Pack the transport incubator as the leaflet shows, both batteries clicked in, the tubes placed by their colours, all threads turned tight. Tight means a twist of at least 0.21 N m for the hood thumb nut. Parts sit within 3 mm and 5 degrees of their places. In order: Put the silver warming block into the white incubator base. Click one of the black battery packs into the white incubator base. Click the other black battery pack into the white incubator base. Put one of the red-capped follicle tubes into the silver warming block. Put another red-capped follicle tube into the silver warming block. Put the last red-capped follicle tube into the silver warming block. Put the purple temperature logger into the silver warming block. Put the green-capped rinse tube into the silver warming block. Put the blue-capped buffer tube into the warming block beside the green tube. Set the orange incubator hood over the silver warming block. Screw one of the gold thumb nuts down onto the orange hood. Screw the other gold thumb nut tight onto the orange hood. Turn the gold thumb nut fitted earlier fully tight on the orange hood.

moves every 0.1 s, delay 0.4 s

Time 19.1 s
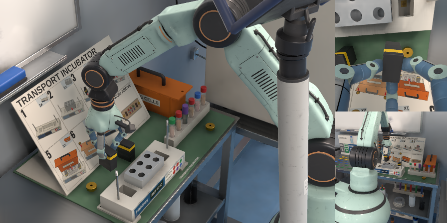C537 R460736530498600501410498457024t500481646i518511646m484511645e530626507

R508517490
R502520496500499499500
R500513500
hold
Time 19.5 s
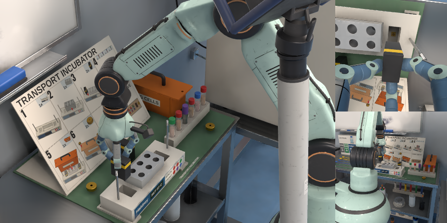C537 R470733516499600500418499443024t500481646i518511646m483511645e538618501

hold
hold
hold
hold
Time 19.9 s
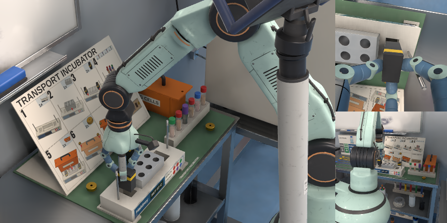C537 R472740514501600500420500440024t500481646i518511646m483511645e536620501

hold
R499500500
hold
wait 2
R500505501499502499500
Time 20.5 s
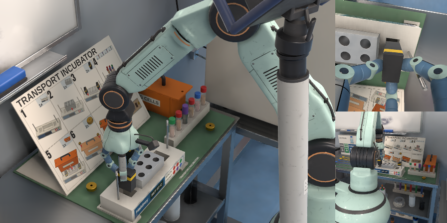C537 R472740514501600500420500440024t500481646i518511646m483511645e536620501

R500510502498504498500
R500510502498503498500t501529482i466477472m531478475
R500507500
R501506500
R501505500
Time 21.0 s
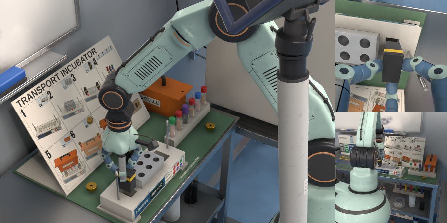C537 R472742514502600499418501442024t500481646i518511646m483511645e534621502

R500503500
hold
hold
R500502500
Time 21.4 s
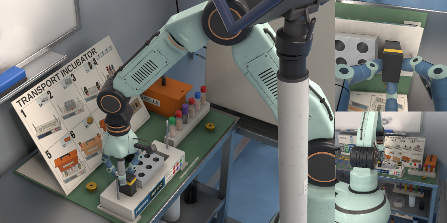C537 R472745514503600497417501443024t500481646i518511646m483510645e532623503

R500505500
R500507500
R500507500t501523488i473482481m524483483
Rt500508497i490493496m509493496
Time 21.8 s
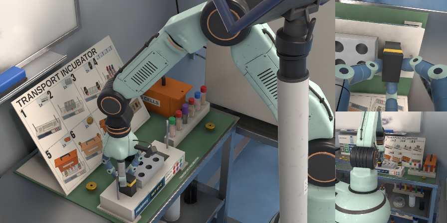C537 R472746514503600497418501443024t500481646i518511646m483510645e532623503

R500503500t500499500i501500500m499500500
Rt500497500i502502500m498501500
Rt500497500i503502500m497502500
hold
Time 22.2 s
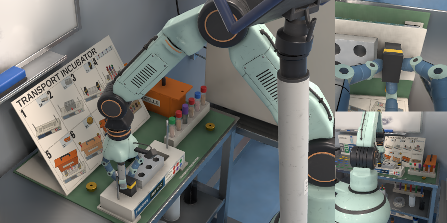C537 R472748514503600497418501443024t500481646i519511646m483511645e531624503

Rt500498500
Rt500497500i500499500
R501499500
R501491500
